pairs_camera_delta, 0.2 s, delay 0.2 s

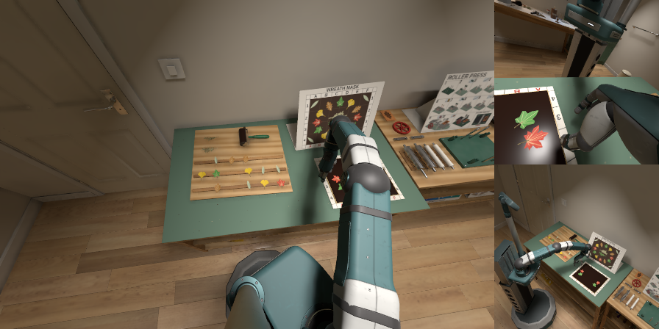R 368 50 815, 28 60 75, -64 70 -33, 32, tips 15 15 124, 15 79 126, 7 44 74. Base. Head 58 60. Camera 788, 0 -50 -87

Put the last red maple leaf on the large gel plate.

position x=-116 y=+1 z=-6 rotation rx=-5.1 ry=-1.3 rz=-8.5 grip=+1 thumb thumb_x=-1 thumb_y=+0 thumb_z=+0 index index_x=+0 index_y=+0 index_z=+0 middle middle_x=+0 middle_y=+0 middle_z=-1 | head pan=-0.1 tilt=+0.0
